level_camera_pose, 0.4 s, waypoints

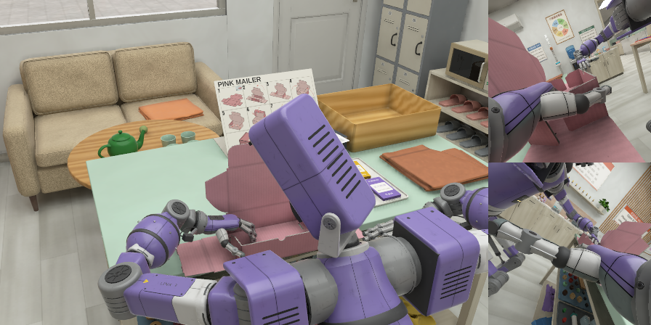R 418 863 1037, -35 94 -7, -91 -35 -20, 96, tips 122 1 31, 27 141 99, 4 151 105, -17 143 100. L -13 856 1047, 46 88 -4, -83 42 -38, 32, tips 101 -35 83, 21 -80 126, 1 -84 124, -13 -91 127. Base. Camera 1679, 0 48 88, 100 1 0
R605716509465594493409465480096t500500500i500500500m500500500r500500500 L497714512546588496417542462032t500500500i500500500m500500500r500500500 B500500500

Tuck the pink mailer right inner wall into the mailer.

R612733514458591493411458485096t501500501r500501499 L497719512544589490416537459018t498497501m499510500r499507501
